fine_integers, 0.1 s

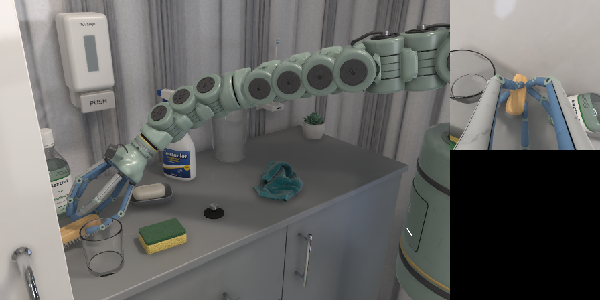R 850 164 76, 58 54 -62, 51 -83 -24, 29, tips 0 -11 191, 11 -3 192, 7 9 192, -23 32 194, -39 -13 194. Camera 354 778 535, 23 -89 -39, -97 -25 0
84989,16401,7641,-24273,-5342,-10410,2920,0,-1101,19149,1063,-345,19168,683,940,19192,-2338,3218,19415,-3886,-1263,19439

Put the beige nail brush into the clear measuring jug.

83089,14728,10139,-24307,-5368,-10362,1415,0,-1050,19117,1110,-349,19183,651,934,19184,-1735,2213,19214,-2696,-847,19220
